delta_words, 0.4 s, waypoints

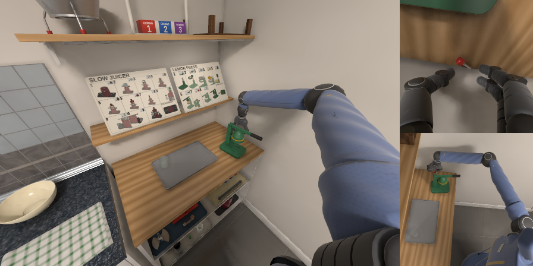R 346 669 961, 14 95 29, -75 -9 66, 50, tips 0 -37 177, 15 36 178, -15 35 178. Base. Camera 1590, 0 58 81, 100 0 0

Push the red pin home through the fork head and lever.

R right 1 down 7 tipaway 0 close 1t500500500i500500500m500500499 B500500500
